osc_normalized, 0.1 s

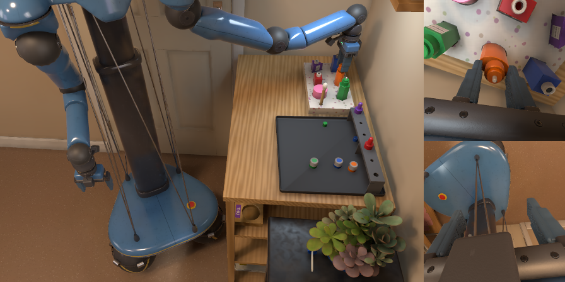R 148 -225 727, -14 2 -99, -35 -94 3, 94. L 160 848 943, 0 0 -100, -95 31 0, 36. Base. Camera 1098 -107 1821, -65 25 -72, 40 91 -5

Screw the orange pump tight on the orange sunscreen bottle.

[0.000, 0.000, 0.000, 0.000, 0.000, 0.000, -1.00, 0.000, 0.000, 0.000, 0.007, -0.002, 0.355, 0.23, 0.000, 0.000, 0.000]
